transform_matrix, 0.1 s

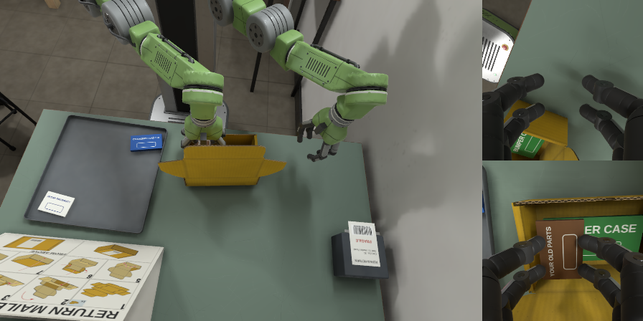R 473 168 111, -1 -2 -100, -11 99 -2, 34, tips 18 -25 146, 18 25 146, -18 25 146, -18 -28 146. L 442 473 123, 2 -14 -99, 86 51 -6, 39, tips 18 28 147, 18 -28 147, -18 -28 147, -18 28 146. Base. Camera 825 229 808, -41 6 -91, -7 99 10
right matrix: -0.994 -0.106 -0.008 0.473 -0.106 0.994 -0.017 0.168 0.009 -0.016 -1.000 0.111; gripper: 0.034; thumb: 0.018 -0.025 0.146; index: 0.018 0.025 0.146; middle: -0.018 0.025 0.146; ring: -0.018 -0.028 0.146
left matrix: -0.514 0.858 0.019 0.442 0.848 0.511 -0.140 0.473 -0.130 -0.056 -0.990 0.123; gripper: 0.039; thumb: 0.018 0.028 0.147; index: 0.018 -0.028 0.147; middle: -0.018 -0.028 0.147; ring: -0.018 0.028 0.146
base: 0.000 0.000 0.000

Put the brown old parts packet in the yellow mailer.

right matrix: -0.993 -0.115 0.000 0.476 -0.115 0.993 -0.004 0.213 0.000 -0.004 -1.000 0.099; gripper: 0.019; thumb: 0.018 -0.016 0.143; index: 0.018 0.009 0.140; middle: -0.018 0.009 0.141; ring: -0.018 -0.009 0.141
left matrix: -0.514 0.858 0.019 0.442 0.848 0.511 -0.142 0.473 -0.131 -0.057 -0.990 0.123; gripper: 0.040
